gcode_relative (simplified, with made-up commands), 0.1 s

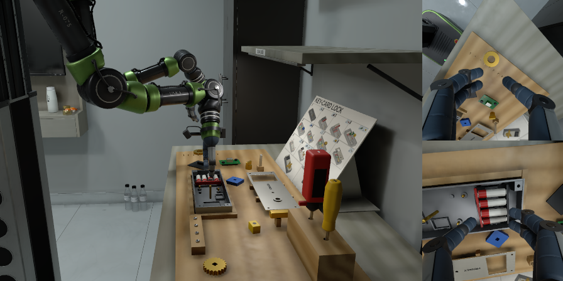R 494 13 75, 0 9 -100, -4 100 9, 52, tips 0 -35 146, 12 34 147, -12 34 146. L 472 358 167, -1 0 -100, 82 57 -1, 31, tips 0 25 146, 12 -23 147, -12 -23 147. Base. Camera 438 -1057 465, 5 96 -27, 100 -6 0

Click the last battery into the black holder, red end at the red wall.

T1 G91 G1 X0.0 Y0.0 Z0.0 A0.0 B0.0 C0.0 S51.8
T2 G91 G1 X0.0 Y0.0 Z0.0 A0.0 B0.0 C0.0 S31.1
